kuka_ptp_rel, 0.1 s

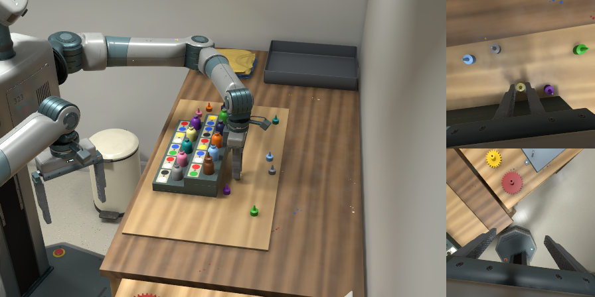R joints 104 56 -79 129 -70 102 -71, 440 -265 248, 0 0 -100, -54 -84 0, 128. L joints 79 44 -82 94 82 -91 64, 641 279 38, 0 0 -100, 24 -97 0, 28. Torso joints 642. Base. Camera 1209 -1159 1211, -32 75 -57, 92 40 0

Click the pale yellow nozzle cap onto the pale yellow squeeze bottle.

L: PTP_REL {A1 -0.01, A2 0.12, A3 -0.06, A4 0.45, A5 -0.38, A6 0.05, A7 0.35}
L: GRIP(7.6)
